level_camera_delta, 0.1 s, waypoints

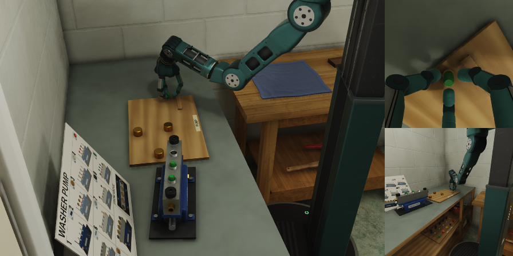R -113 891 1522, 0 100 0, 46 0 -89, 29, tips 0 -23 153, 20 12 152, -19 11 153. Base. Camera 934, -1 57 82, 100 2 0

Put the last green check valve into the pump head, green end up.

R500506500501499500494t500504500i497499500m504498500 B500500500
